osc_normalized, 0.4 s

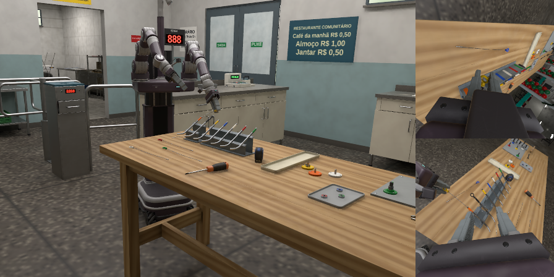R 664 -70 303, 63 47 -62, 77 -51 39, 50. L 661 152 155, 62 8 -78, 77 14 62, 19. Base. Camera 2566 -737 482, -89 39 -24, 39 92 2

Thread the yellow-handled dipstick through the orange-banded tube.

[0.000, -0.002, 0.000, 0.000, 0.000, 0.000, -0.07, 0.090, -0.242, -0.008, 0.272, -0.061, -0.033, 1.00, 0.000, 0.000, 0.000]
